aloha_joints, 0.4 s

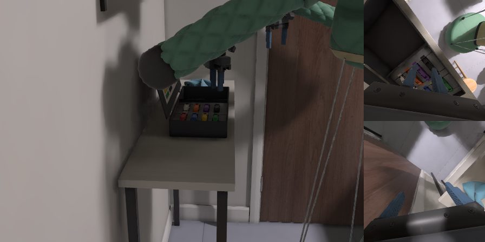R joints 19 48 -16 113 55 -111 35, 658 -428 201, 0 0 -100, 8 100 0, 102. L joints 50 37 -74 116 -122 94 -33, 607 73 122, 0 0 -100, -96 28 0, 34. Torso joints 886. Base. Camera -382 1341 593, 63 -69 -35, -74 -67 -2
[0.877, 0.654, -1.294, 2.028, -2.136, 1.645, -0.583, 0.31, 0.332, 0.836, -0.288, 1.975, 0.956, -1.931, 0.606, 0.93, 0.886, 0.000, 0.000, 0.000]

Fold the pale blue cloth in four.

[0.949, 0.586, -1.337, 1.912, -2.104, 1.613, -0.893, 0.31, 0.521, 0.801, -0.581, 1.876, 0.956, -1.822, 1.019, 0.30, 0.886, 0.000, 0.000, 0.000]
